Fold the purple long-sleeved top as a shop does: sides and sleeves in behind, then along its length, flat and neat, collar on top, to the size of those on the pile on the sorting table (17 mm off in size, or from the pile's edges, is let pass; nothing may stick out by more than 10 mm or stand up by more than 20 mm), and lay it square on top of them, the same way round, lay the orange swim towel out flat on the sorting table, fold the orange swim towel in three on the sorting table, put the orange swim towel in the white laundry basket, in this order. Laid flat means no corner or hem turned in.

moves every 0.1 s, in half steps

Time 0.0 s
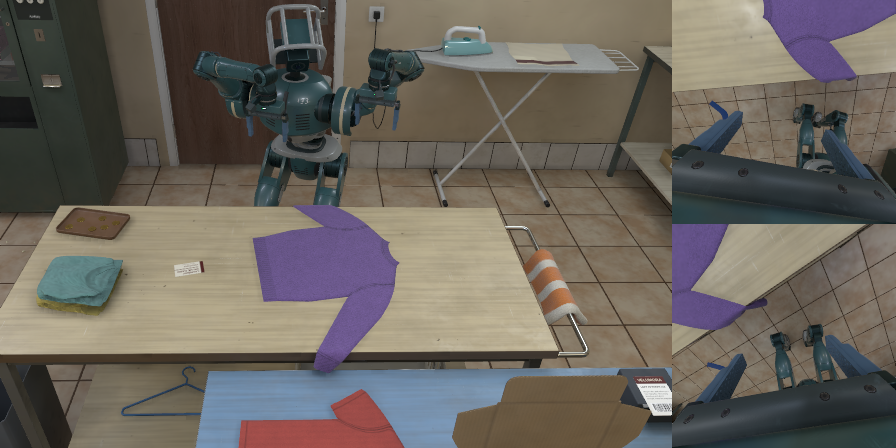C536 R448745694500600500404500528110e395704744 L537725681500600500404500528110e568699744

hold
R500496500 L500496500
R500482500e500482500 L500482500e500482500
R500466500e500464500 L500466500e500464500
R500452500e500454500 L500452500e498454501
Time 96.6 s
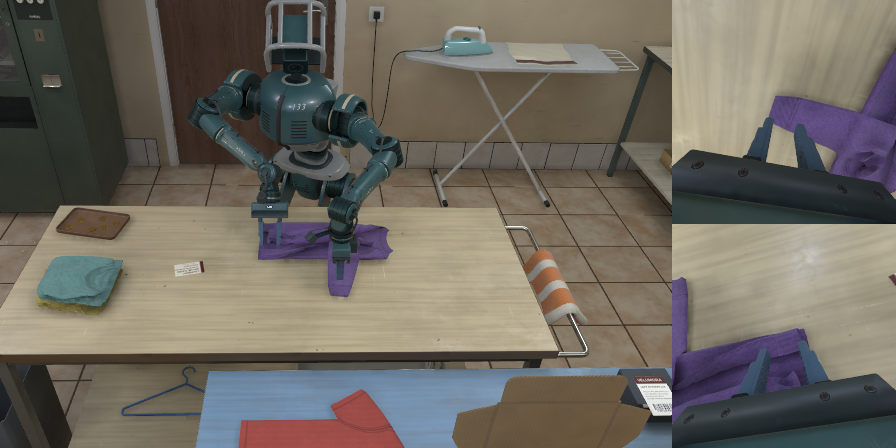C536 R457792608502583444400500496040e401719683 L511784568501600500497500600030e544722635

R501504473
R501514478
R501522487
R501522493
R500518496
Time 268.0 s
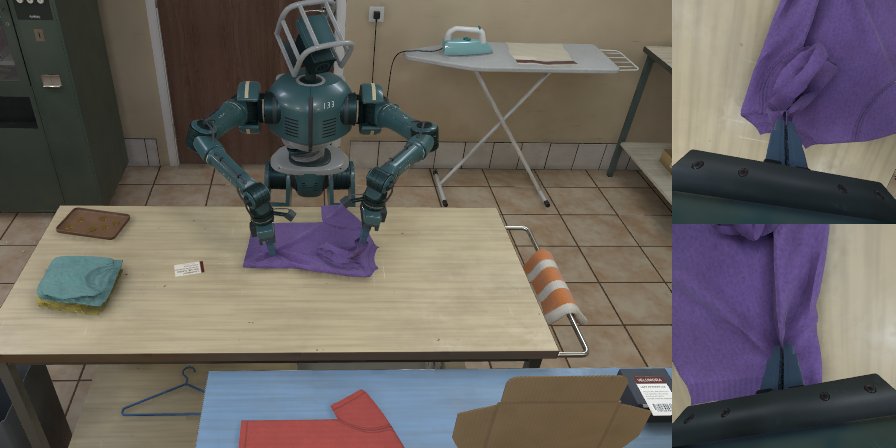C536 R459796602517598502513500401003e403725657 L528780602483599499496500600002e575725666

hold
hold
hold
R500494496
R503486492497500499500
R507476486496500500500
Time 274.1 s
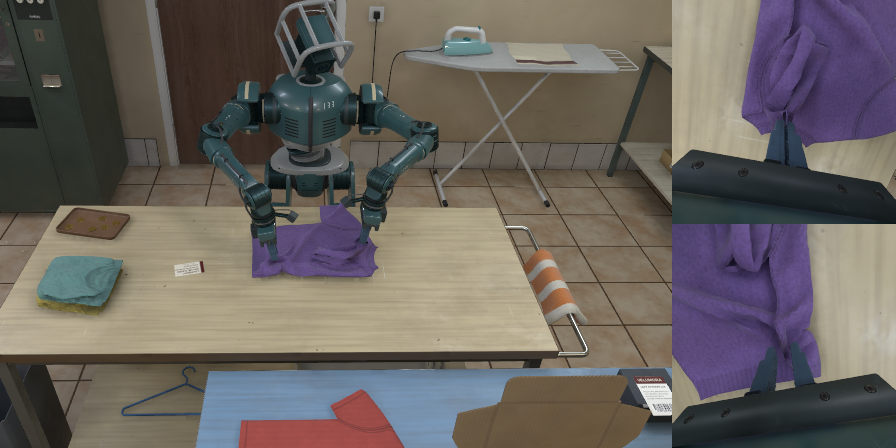C536 R461790593518598502510500401020e411726655 L528780602483599499496500600002e575725666

R465498481500508500500
R464500479500508500500
R466508483
R471516485500504500500
R480526489
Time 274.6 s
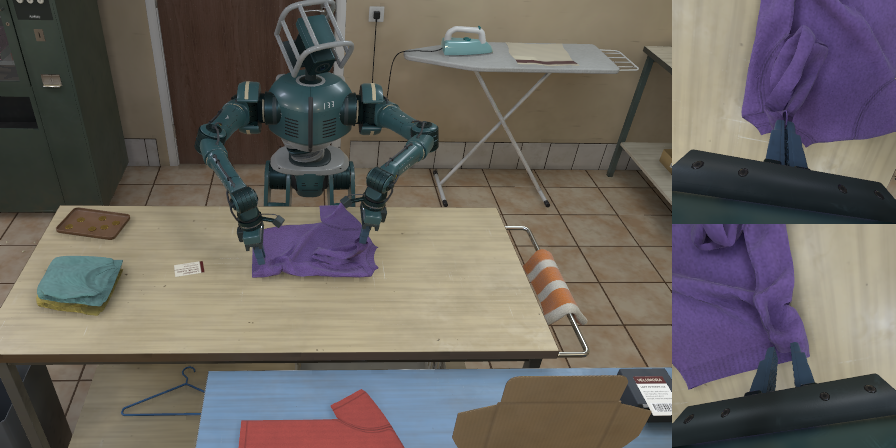C536 R452791588518598501504500400020e410728655 L528780602483599499496500600002e575725666

R490534493
R497532497
R500524500
hold
hold
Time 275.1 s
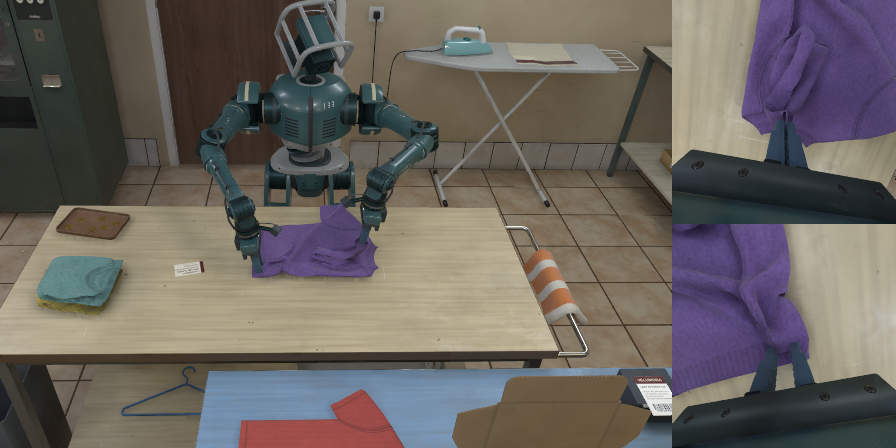C536 R450798588518598501504500400020e410731655 L528780602483599499496500600002e575725666

hold
R500502500
hold
hold
R500502500
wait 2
R500502500
R500504500
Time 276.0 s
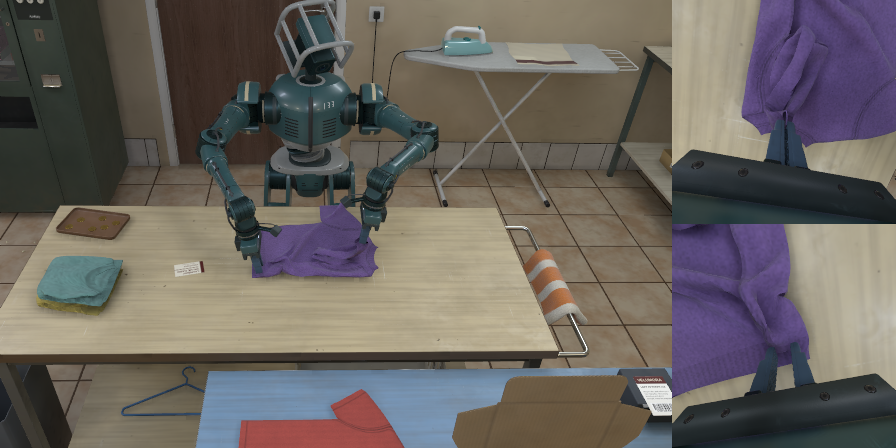C536 R450798588518598501504500400020e410732655 L528780602483599499496500600002e575725666

hold
hold
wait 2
R495502502500502500500
R488502503
R481502506500504500500
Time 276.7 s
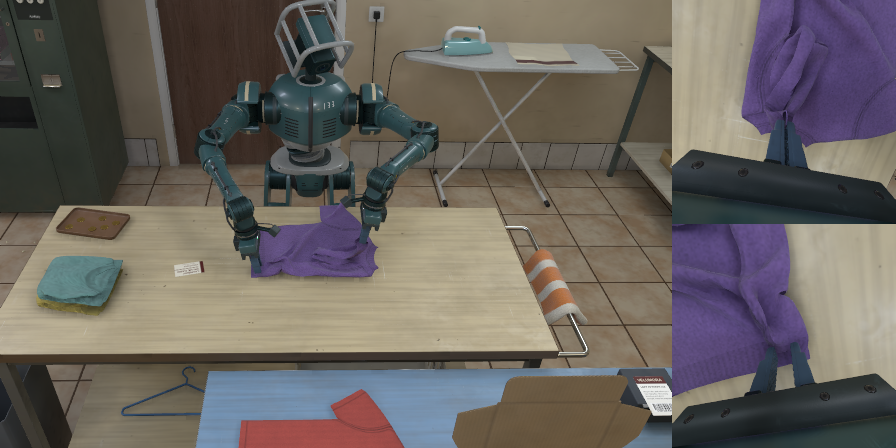C536 R449798588518598500503500400020e409732655 L528780602483599499496500600002e575725666

R477502508500506500500
R473502508501508502500
R473500508501508502500
R473500508500508500500e475490507
R475502507500508500500e475492509
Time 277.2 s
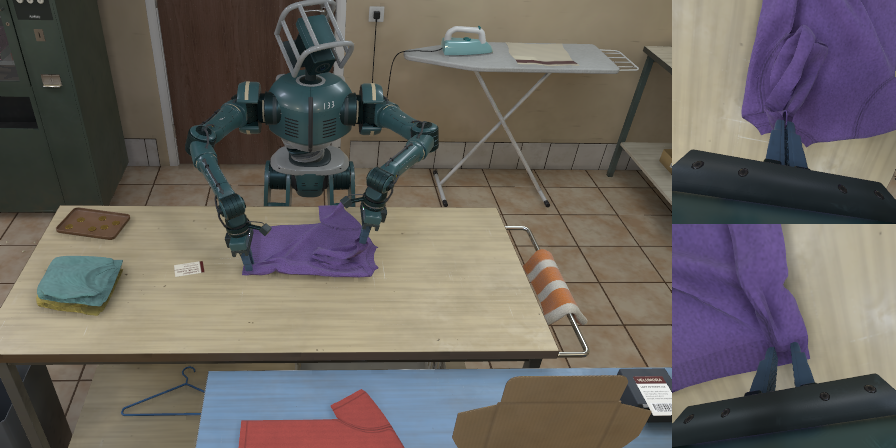C536 R443798590517598499497500400020e402730657 L528780602483599499496500600002e575725666

R479502507500506500500e481492506
R485502505
R492500501502502499500
hold
R500502500
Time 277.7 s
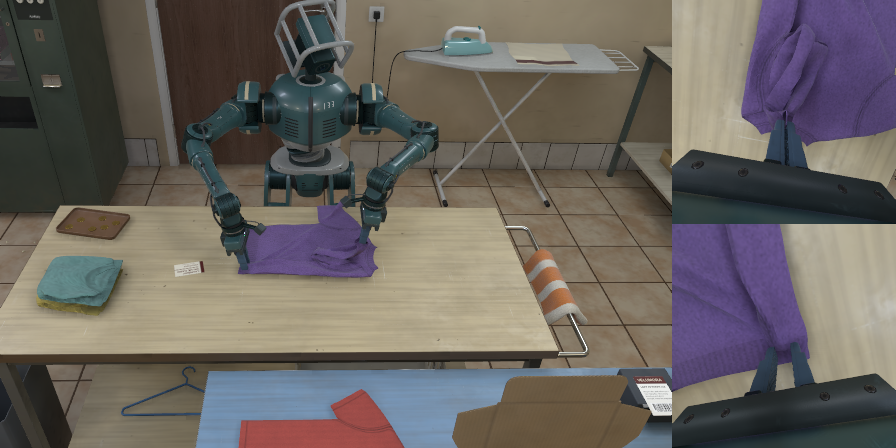C536 R440798591518598499493500400020e399729658 L528780602483599499496500600002e575725666

hold
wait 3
R500494500 L494490501498500501500
R498484501 L483478501496500500500
R498472501 L472464502491500500500
R496466502 L464456503489500500500
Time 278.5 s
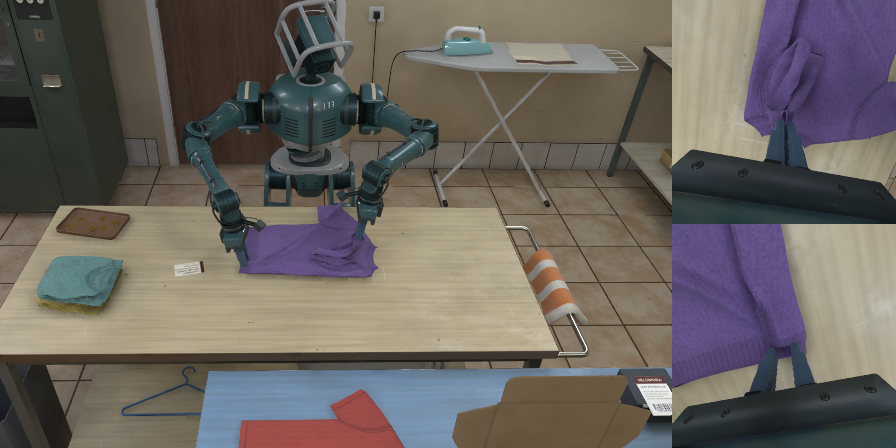C536 R439794591518598499493500400020e398728659 L523775602483598495496504600002e575723667

R496462502 L458452504487500499500
R493460503 L455454503487500499500
R490460507 L452456500487500499500e485472500
R484462509500502500500 L452460500487500501500e481472497
R478462519500504500500 L452464500487500501500e481476497
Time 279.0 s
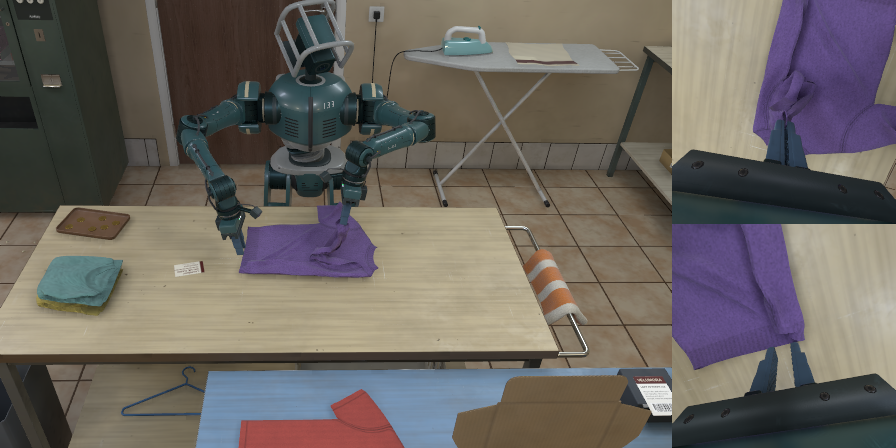C536 R436784593518598499492500400020e395723660 L511763602483597484496516599002e572716667

R469464529500504500500 L452468500487500501500e481482497
R463466539500504500500 L455470498488502503500e481484497
R462470541500504500500 L458474499488502503500
R463474545501504502500e451478537 L460480498490500502500
R464478547501504502500e454480538 L457484497489500500500
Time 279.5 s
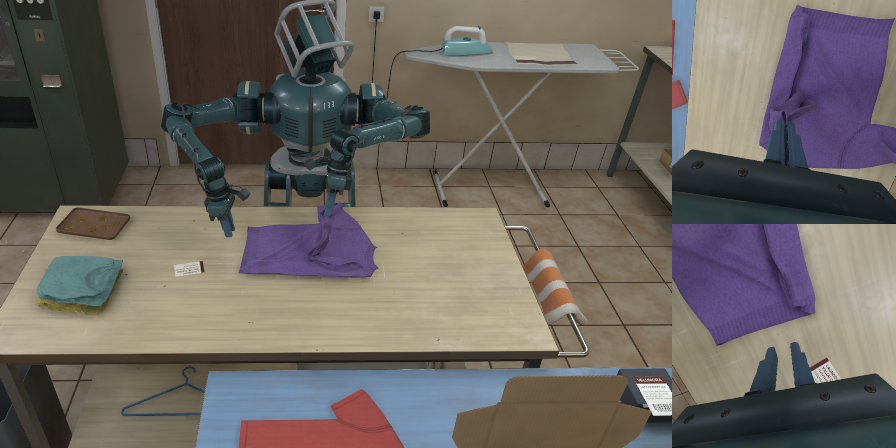C536 R427776604517599498489500401020e383717669 L500756602481595474496526597002e567712666

R468480550500504500500e453486541 L454488495487500501500
R469484553 L450494496488500503500
R475486557502502499500 L445502494488502503500
R478490558 L440512494487502501500
R480492557 L441520491487500501500
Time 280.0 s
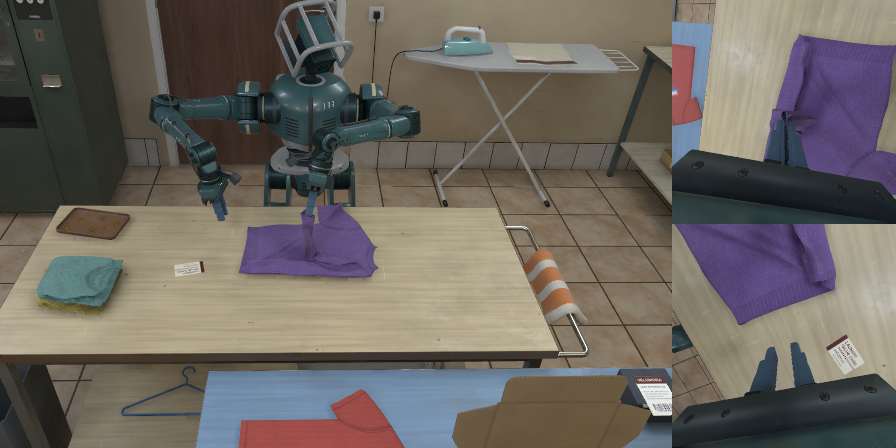C536 R421772617518598497486500401020e370716681 L487756601479591465497535594002e559711664

R482492557 L441526491490500502500
R486494557e470500540 L445530490490502502500
R488498551 L448532491490502502500
R492500541 L459528492492500501500e469506494
R496500530 L471522493495500502500
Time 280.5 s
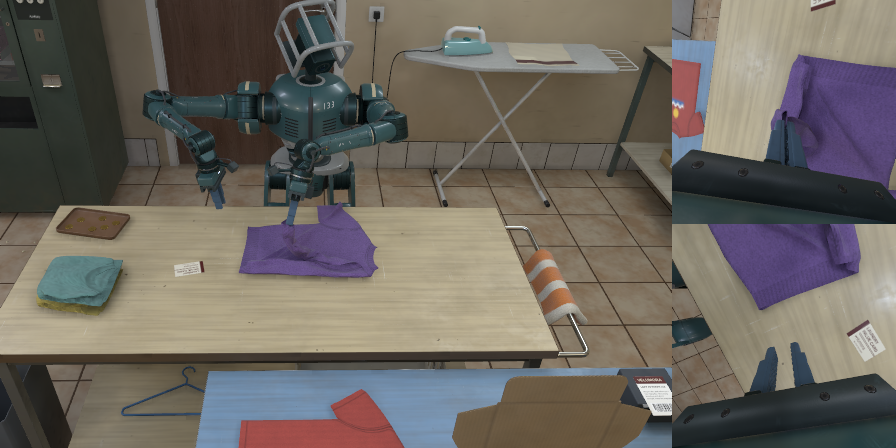C536 R418771630518598498486500401020e362717691 L473764599478588458497543590002e549714661

R498500516 L485510496
hold
hold
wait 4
L500500500
L494506501
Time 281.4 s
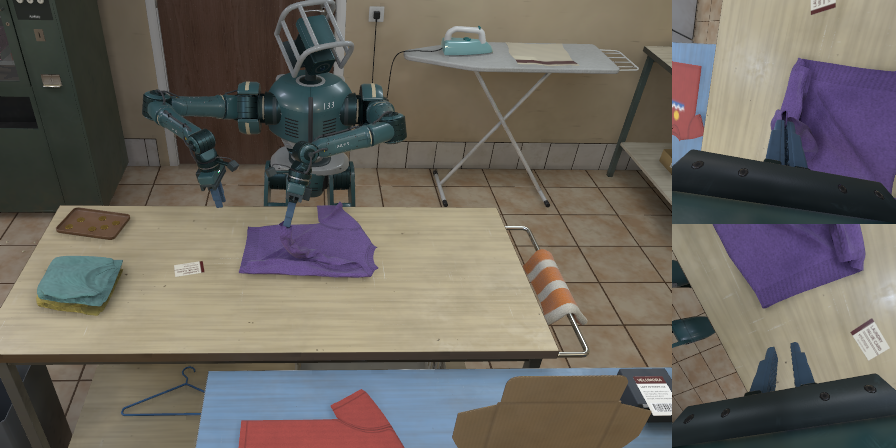C536 R417771632518598498486500401020e361717692 L471765598477587457497544590002e548715661

L485512500
L476520500497500499500
L471524500
L469528503496500502500
L468528501
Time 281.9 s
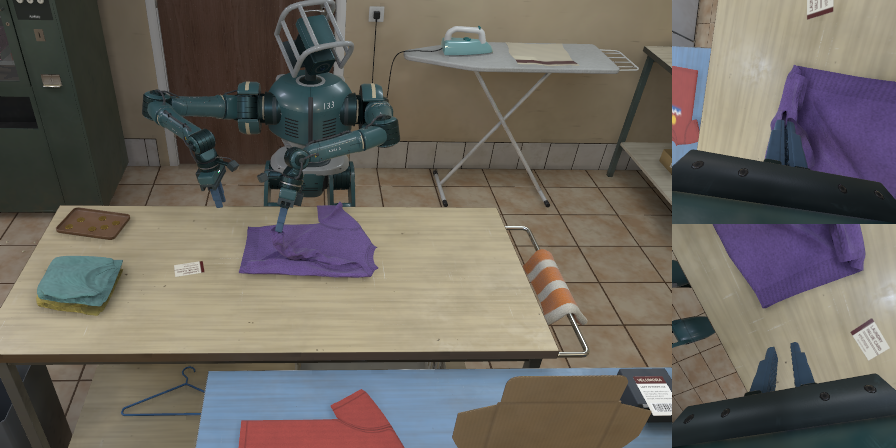C536 R417771632518598498486500401020e361717692 L465770598477586455496545589002e543717660

L468528501496502502500
L470528501
L470532502
L470532502498500501500
L470532502
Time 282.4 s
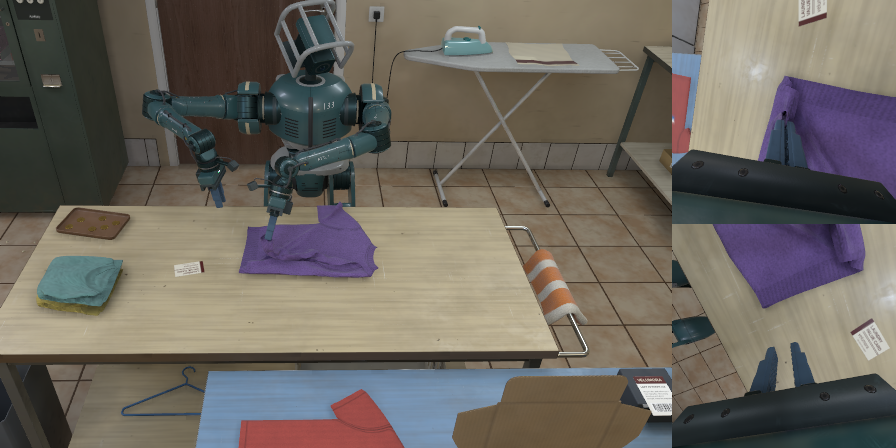C536 R417771632518598498487500401020e361717692 L456779599476585454497547588002e536722659

L470532502e471514500
L474532501e470510501
L475532503e471516500
L475534503e471522500
L475534503
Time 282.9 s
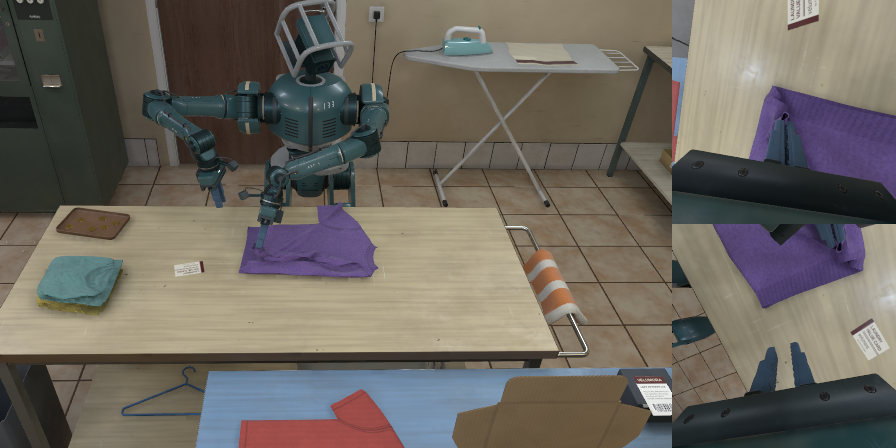C536 R417771632518598498487500401020e361717692 L450788600476585454497547588002e529727659

L478528501
R500498500 L485518500
hold
L498504501
hold
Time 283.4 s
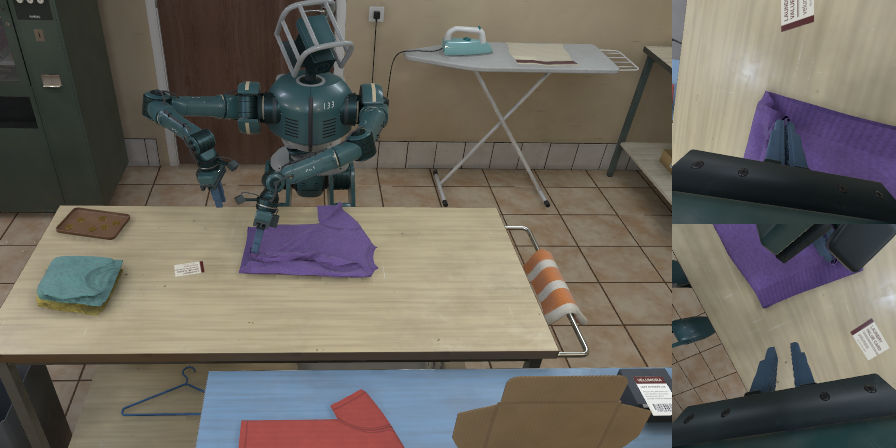C536 R417771632518598498486500401020e361717692 L447791600476585454497547588002e525730659

L500500500
hold
hold
hold
L500498500
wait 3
L495502498
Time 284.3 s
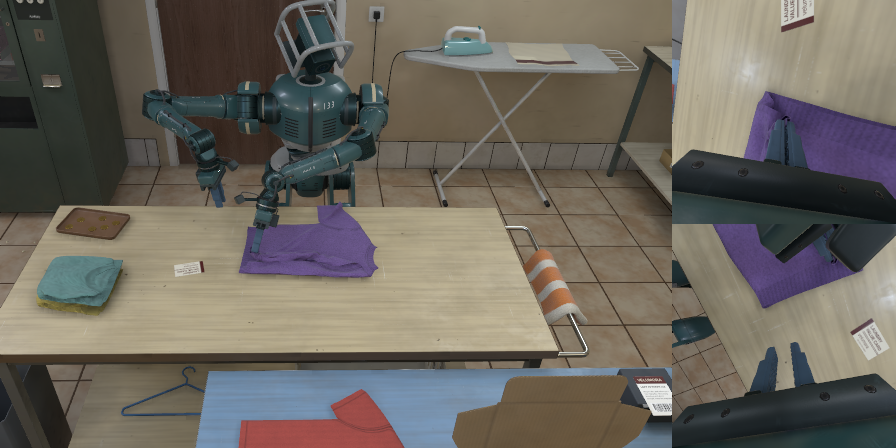C536 R417771632518598498487500401020e361717692 L447791600476585454497547588002e525729659

L490506498
L481510497
L479510496
L481508497
L486506498
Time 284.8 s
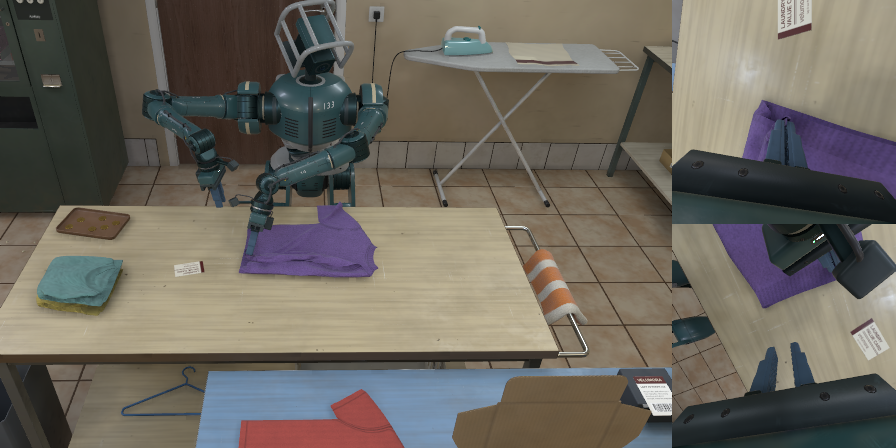C536 R417771632518598498486500401020e361717692 L442793599476585454497547588002e520732660

L492504497
hold
L500500500
hold
hold
L500500500500500500522
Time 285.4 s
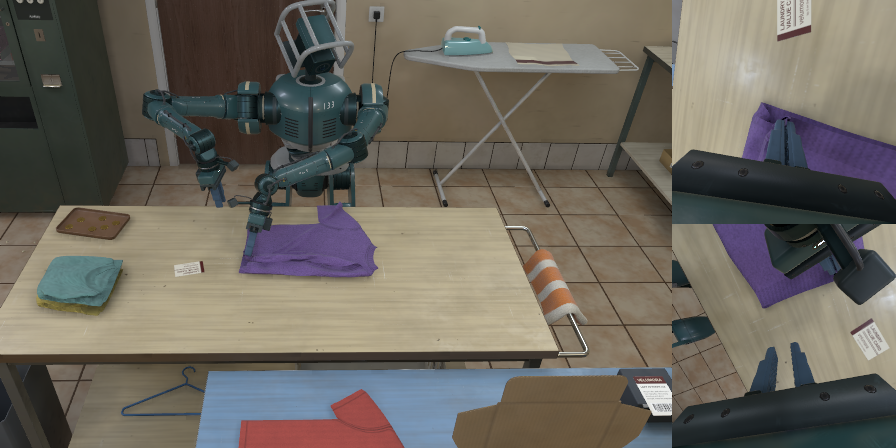C536 R417771632518598498487500401020e361717692 L442794599476585454497547588003e519733661

hold
hold
hold
hold
hold
L491488500
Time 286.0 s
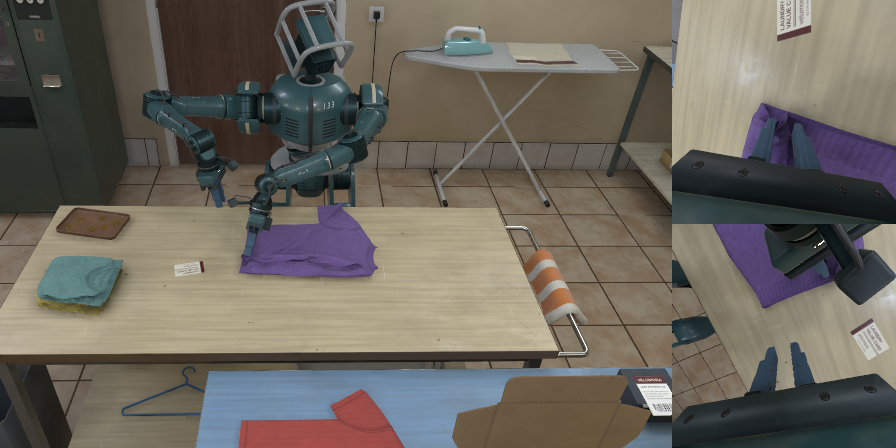C536 R417771632518598498487500401020e361717692 L442793599476585454497547588024e519733661

L485472500
L495452502504500498500
L514440507508498499500
L532436512513498499500e527454497
L543442518514500498500e540454495
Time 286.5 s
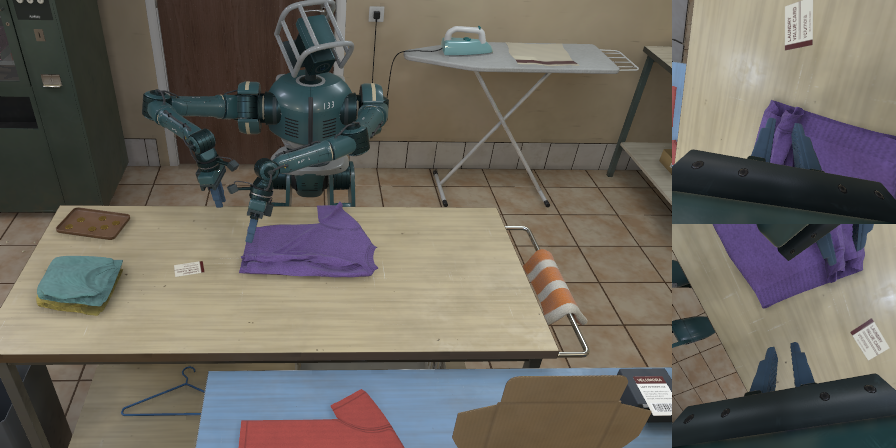C536 R418771632518598498487500401020e361717692 L444780601477588459496541591024e520726661

R504498500 L554450522515500495500e548466494
R509498500 L561458523518498496500e555474495
R513496501 L565464523516498497500
R516494502 L568470524515498495500
R521492502 L569476526515500495500
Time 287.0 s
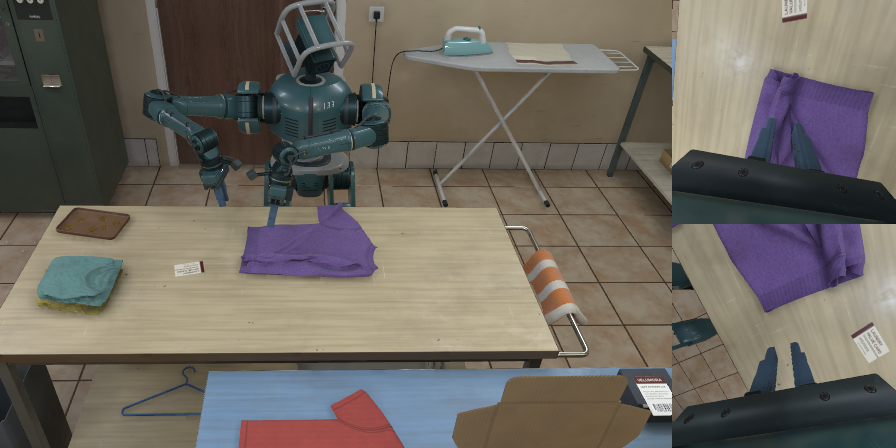C536 R420770633518598498486501401020e362716691 L461769607481594471496528596024e535718660

R521492502 L571480525516500497500
R521494502 L572482524516498497500
R522494501 L573484526515498495500e558488507
R524494500 L571488527514498498500e561490510
R524492500 L572492524513496499500e566490514
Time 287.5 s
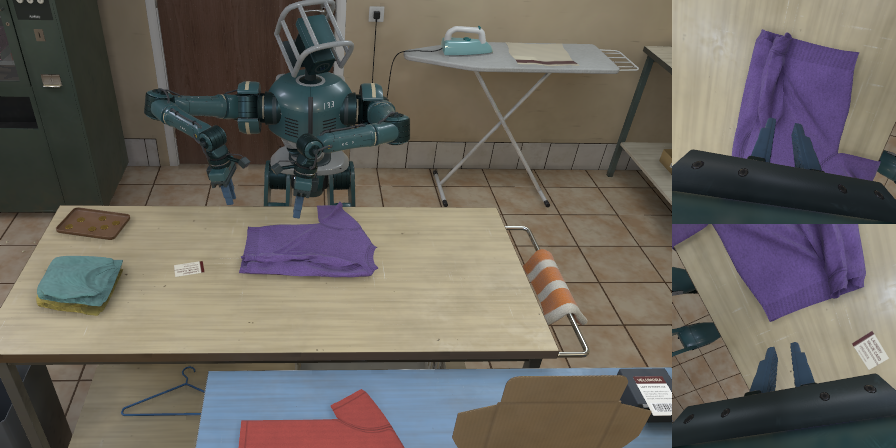C536 R426768633518598498486500401020e365715688 L480765614483597484495516599024e551716661

R527492501 L574494524512494501500
R529492500 L572494524512494501500
R532494499 L572494524511494500500
R534492498 L572496524513494499500
R534492498e521482484 L574496524511496500500
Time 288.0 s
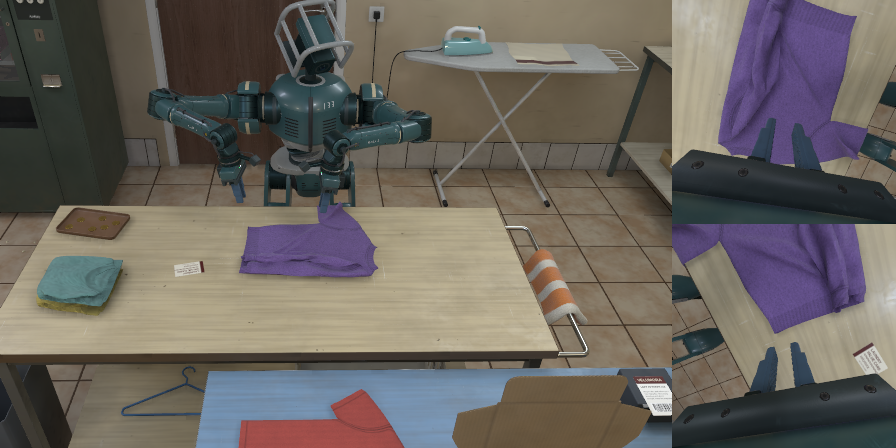C536 R434766632518598498487500401020e369712684 L499764620483598492490506599024e568716665

R534492498 L572496523512496501500
R528492498 L559498519509496500500e546500523
R522496499 L542500514506496499500e530496517
R511498500 L521500508
hold
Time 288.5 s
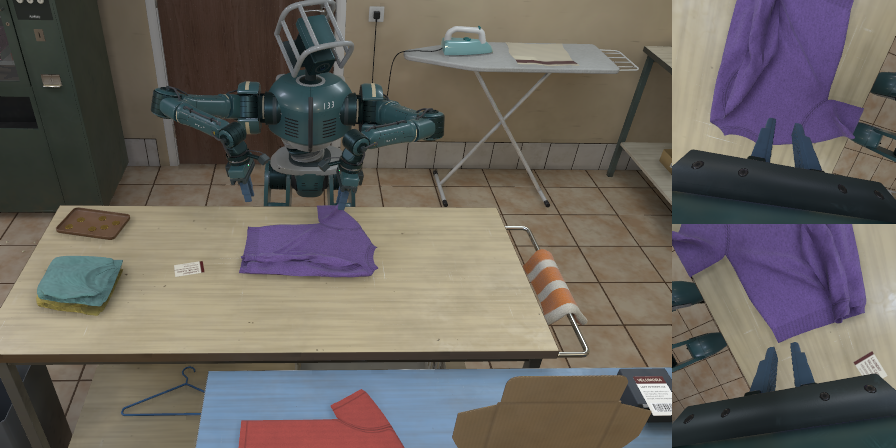C536 R440765632518598498486500401020e373709681 L511764624483598497487501599024e579716670

hold
hold
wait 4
R499506503499498503514 L500506511500502500512
R498510505499494503500 L503512525
R497518508501490502500 L507518539502504499500
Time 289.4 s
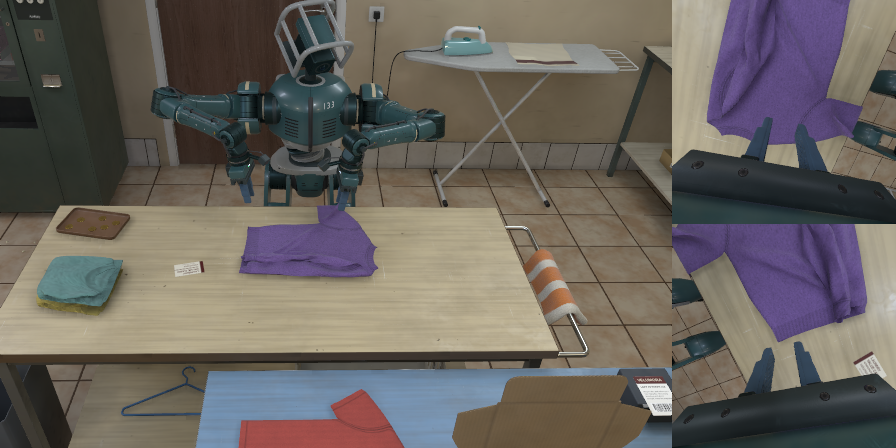C536 R440766633517599498488500401033e372709681 L511765626483599498488500599036e580717671

R496522511500488500500 L507522550501504497500
R494528511501488502500 L507528554501506497500
R494530511499488503500 L508530556501506497500
R496532511499486503500 L507532554
R496532511501486502500 L504532553501506497500e523502516
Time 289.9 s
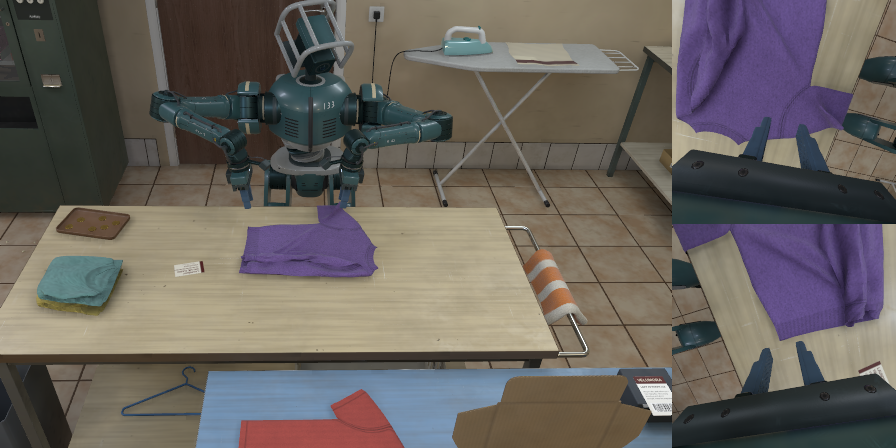C536 R439773636515599500500500400034e371713681 L512772640485599499493500600036e587720675

R495532509501488502500 L504532553
R497534508501490502500 L503532551499504498500
R500536509 L503538549500504500500
R499538507 L502538548
R498540505e497508499 L501540546
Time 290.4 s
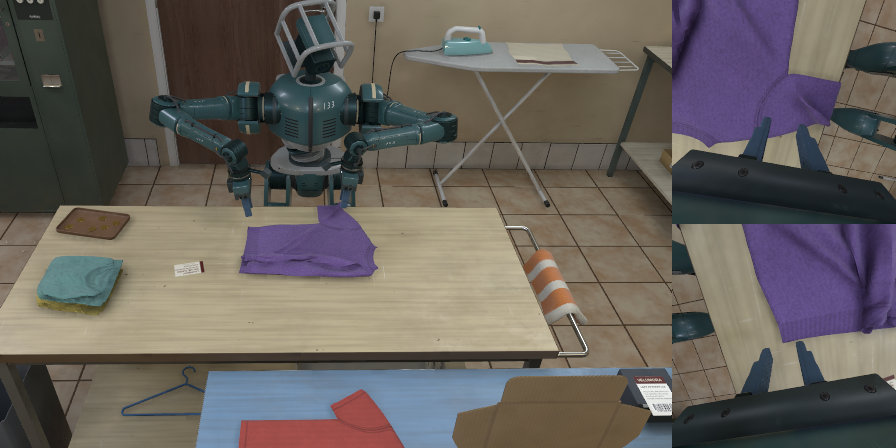C536 R438782638514599501507500400034e370717680 L513781653486599499496500600036e592722678

R498540505 L501540546
R500532504500498500500 L501534537
R499524503 L501524526
R499514503 L499514513
hold
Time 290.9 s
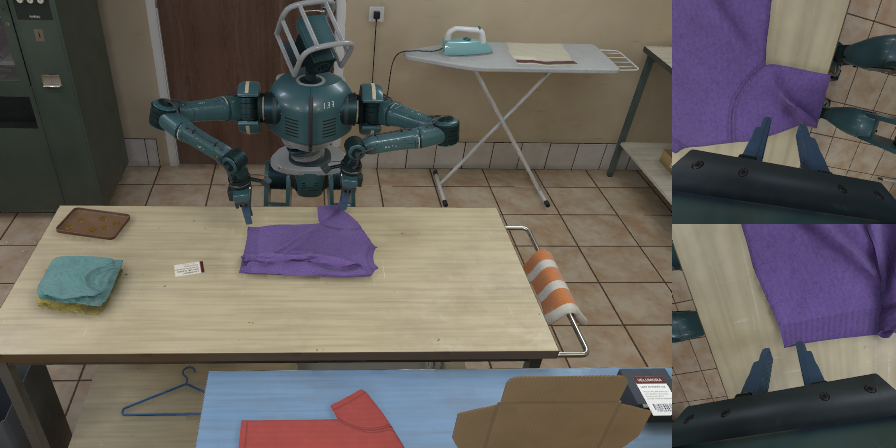C536 R438790639514599502508501400034e370719680 L513789662486599499496500600036e594726679

hold
hold
R503504497 L499506498
R505510496 L497514499
R506518495 L497524499
R505524496 L497530499
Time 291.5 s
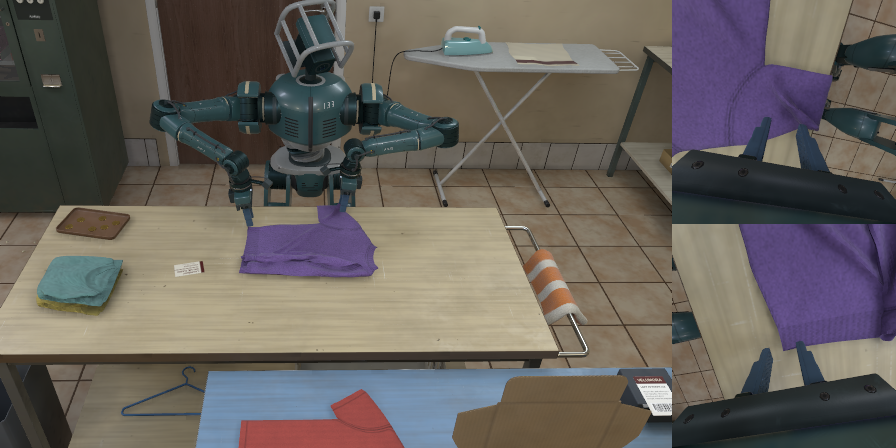C536 R439792638514599501508500400034e371719679 L513791661486599499496500600036e593727678

R504530498 L498532501
R502530499 L498532501
R502524499 L500526500
R500518500 L500518500
R500510500 L500508500
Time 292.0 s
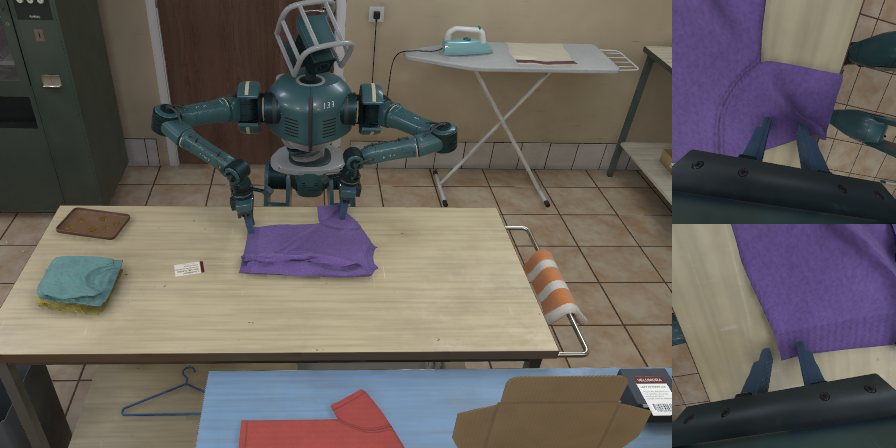C536 R439798638514599502508500400034e372722677 L513798661486599499496500600036e593731678

L500504500
hold
hold
R501502497500500500492 L501504497502500499492
R501502493 L499504494
R501502488500500500492 L500504489
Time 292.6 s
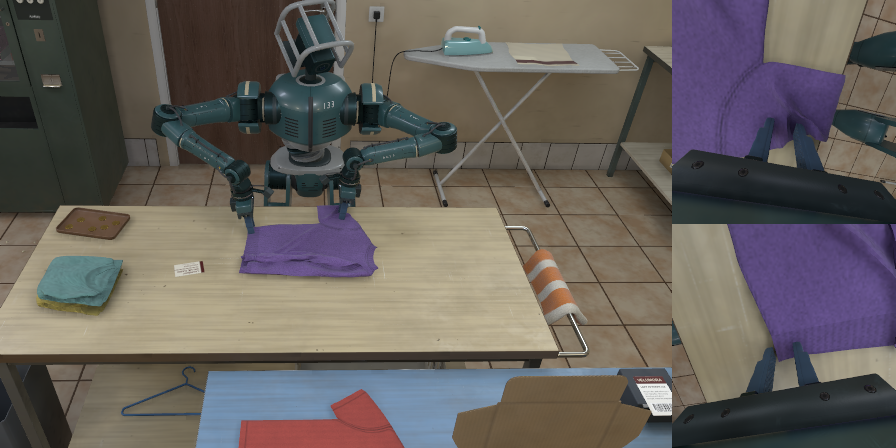C536 R439799637514599501508500400023e372722677 L513798661486599500496500600028e592731677

R501502487500500500492 L501504488500500500492
R501502487500500500492 L501504487e497492497
R500502489500500500492 L501504488500500500492e497496499
Re505494498 L500504491e499500498
R500502496500500500497 L501504497500500500495
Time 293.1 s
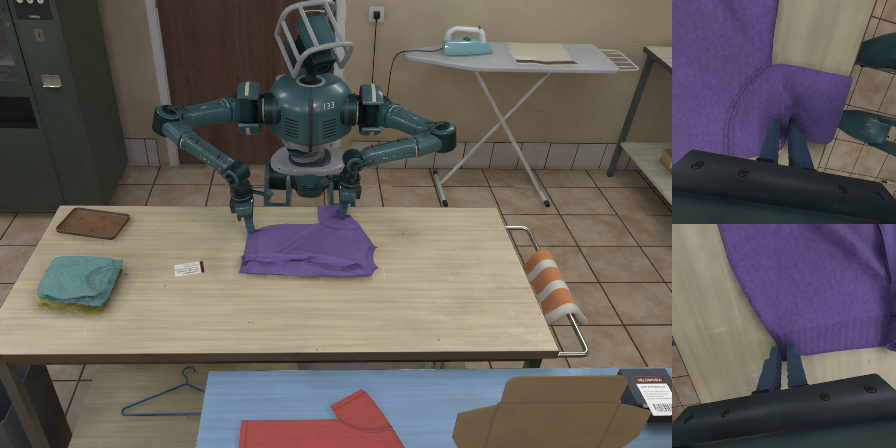C536 R439799635514599501508499400005e373722676 L513798658486599499496500600008e592730677

R501502497
R500502500502500499497 L500504500502500499497
hold
hold
hold
R500500500 L500496500
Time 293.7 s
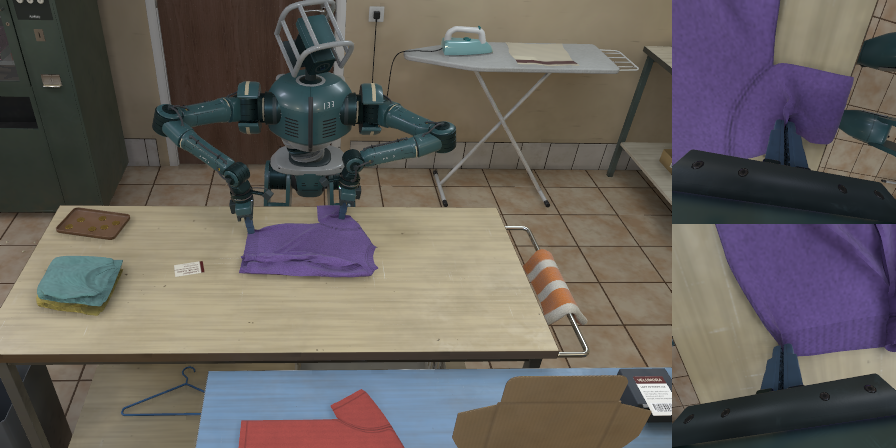C536 R439799634514599501508500400003e373722675 L513798658486599500496500600003e591730677

R500498500 L501484497
R500494500 L501470493
R498490501 L500460489
R500490500 L501458487
R500490500 L501458482
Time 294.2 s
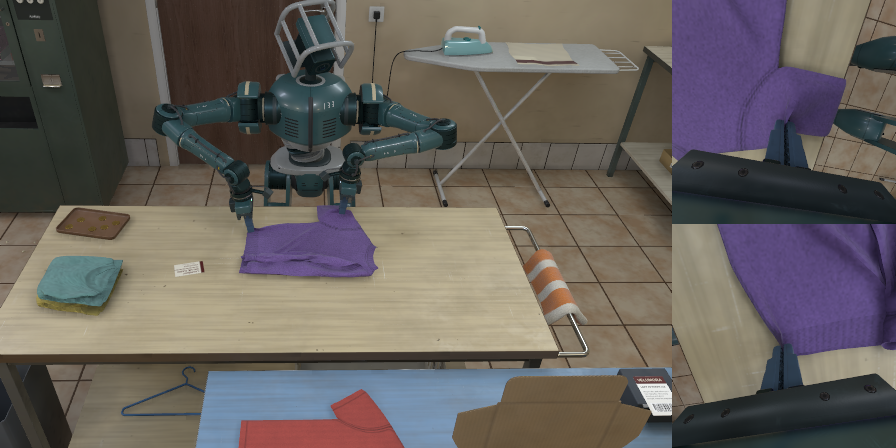C536 R439797634514599501508500400003e373721676 L513791656486599500496500600003e592727677

R501492497 L501462478
R501492497 L499464474
R501494497 L500468471
R500496496 L499470468
R500496496 L500474465e489482494
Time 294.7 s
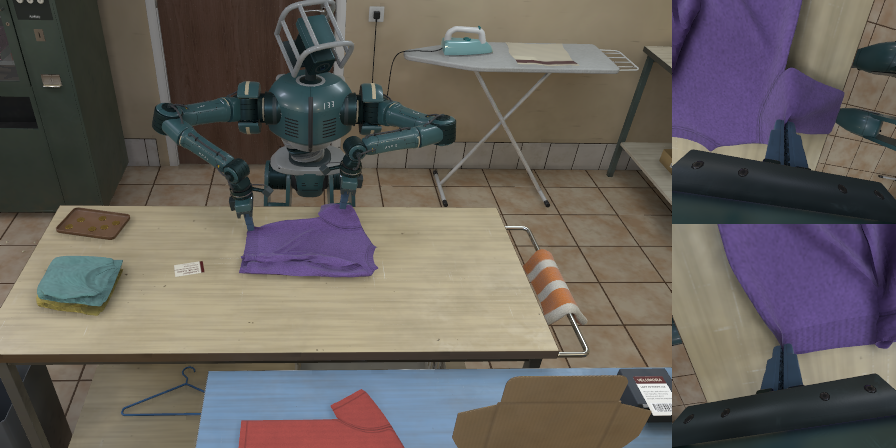C536 R439795634514599501508500400003e373721676 L513782650486599500496500600003e590723676

R500496496 L500478461
R499494494 L500480461
R500496491 L500484461
R500496491 L501486458
R501498493 L502490455498500501500
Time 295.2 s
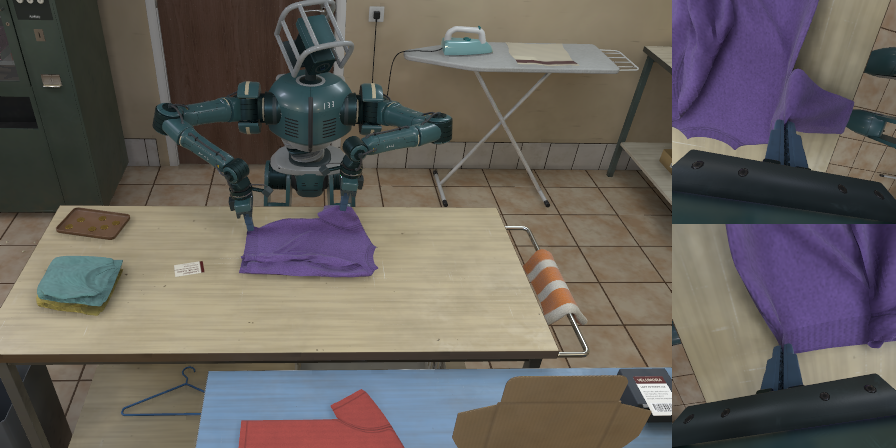C536 R439794632514599501508500400003e374720675 L513777638486599500496499600003e586721674

R499498494 L502494455
R499500494 L502498455
R499500494 L500502456
R501502493 L500508456
R501502493 L501512458
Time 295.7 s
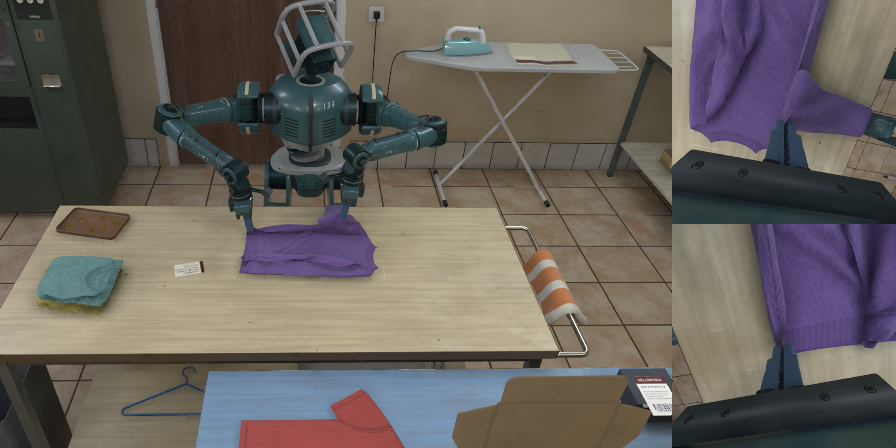C536 R439794630514599501508500400003e375720675 L513777627486599500497500600003e582722670

R501502493 L501516458e482502489
L500518461
R500500496 L500520461
R499502494 L501524462
R501504493 L501526464
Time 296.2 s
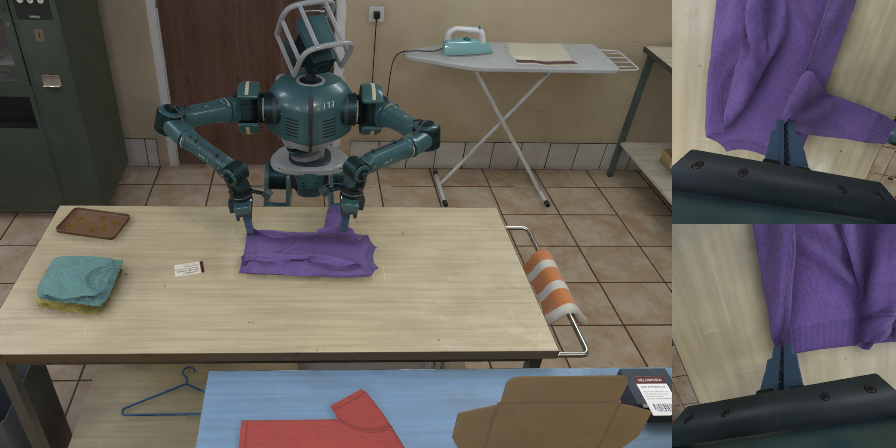C536 R439794629514599501508500400003e375721674 L513781617486599499496500600003e576725667

R502504495 L500530467
R500504496 L499532470
R500504496 L498534472
R500504496 L500534476
R500504496 L501530482
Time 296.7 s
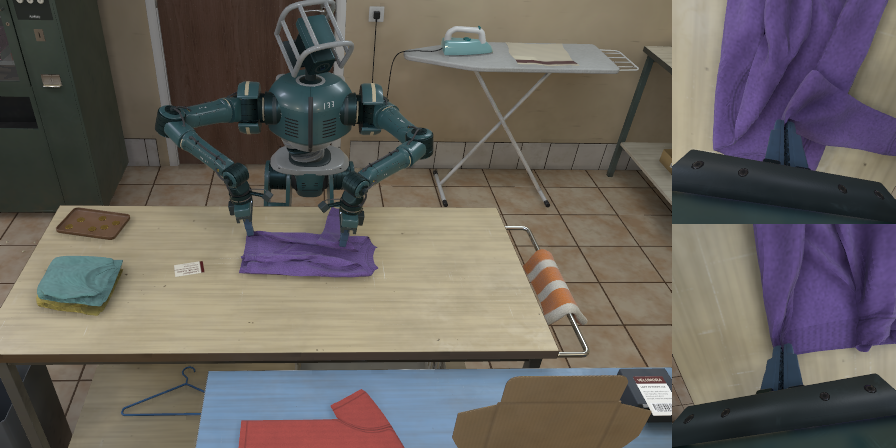C536 R440795627514599501508500400003e376721673 L513790608486599499497500600003e571730664

L501522487
R499502498 L501512493
hold
hold
hold
hold
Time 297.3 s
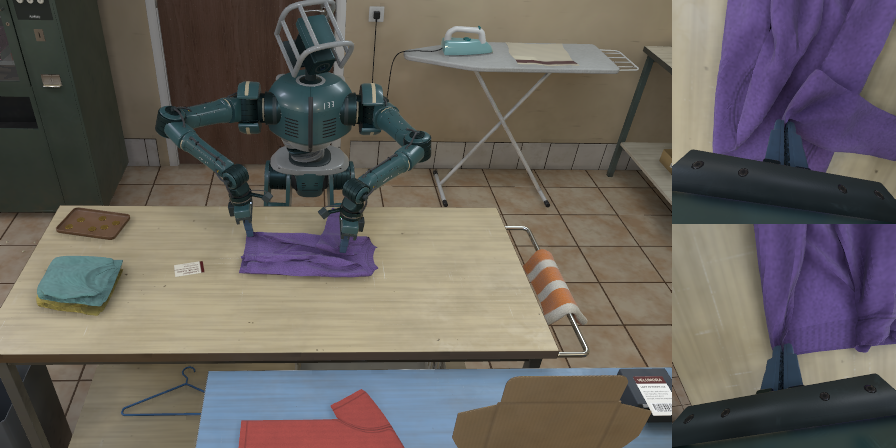C536 R439796627514599501508500400003e376722673 L513793607486599499496500600003e570732663

R500504491 L499508494
R502506484 L500514489
R502506486 L500512491
hold
L500500500
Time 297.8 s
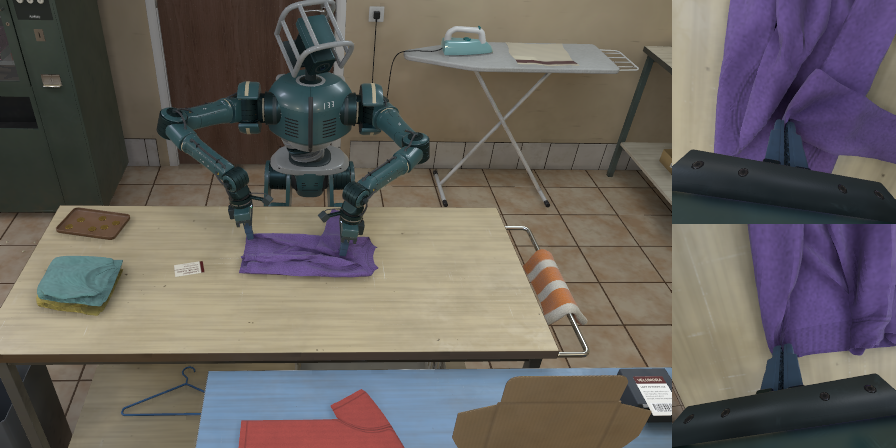C536 R440797624514599501508500400003e378722671 L513795605486599499496500600003e569733663

hold
R497500499500500500511 L500500500500500500511
hold
R500500500 L500500500
hold
hold
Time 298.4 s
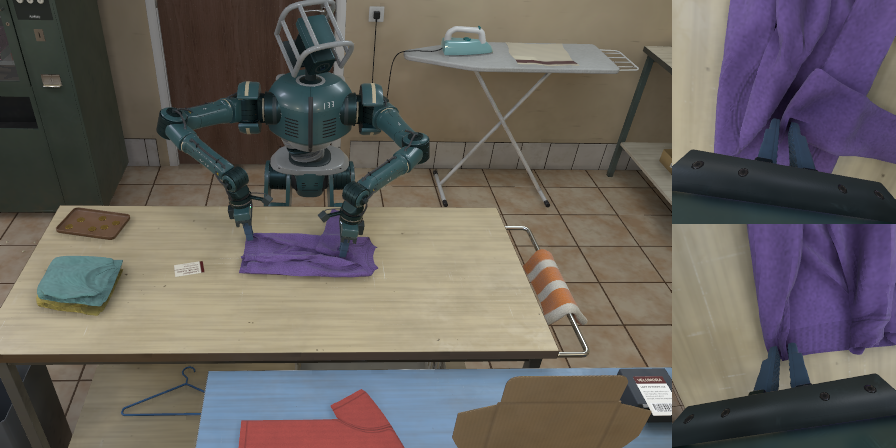C536 R440797624514599501508500400014e378722672 L513795605486599499496500600014e569733663

hold
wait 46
R501500487 L501490497
R502500471 L501476493
R503498459e525498482 L504454489e495472498
R503492459 L509440487
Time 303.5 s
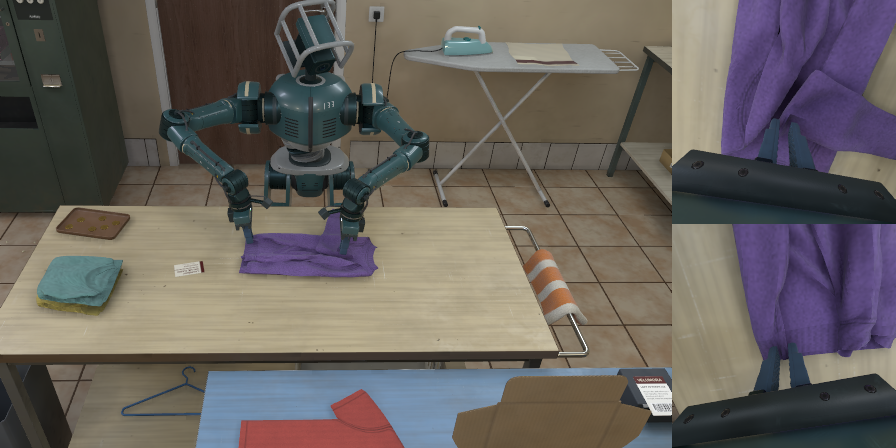C536 R440797619514599502508500400014e380723669 L514790604486599499496500600014e568730663

R506478475 L524438489
R511470495 L539448493
R520460511 L555460495
R529458520 L563470498
R535456524 L568476500
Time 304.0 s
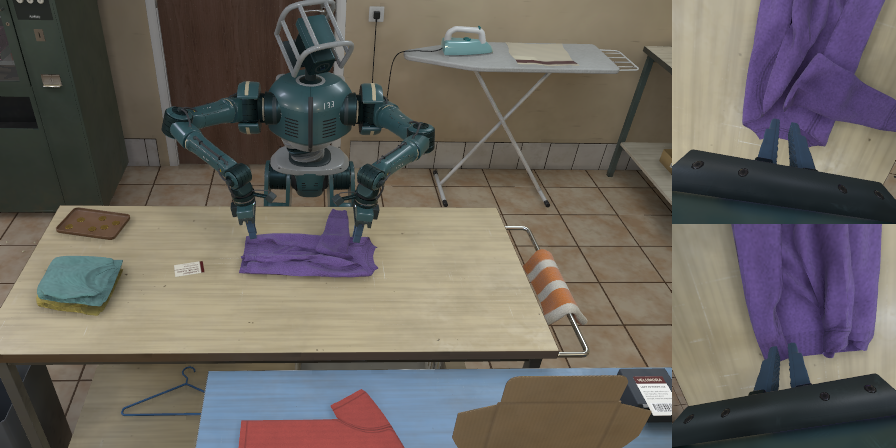C536 R443790618514599501508500400014e383719668 L523778602486599499496501600014e573725665

R538460525 L568480500e536488521
R544468530 L566482501501500502500
R546476534e520476495 L560484501
R531488521 L538490501
R512496508 L513496501
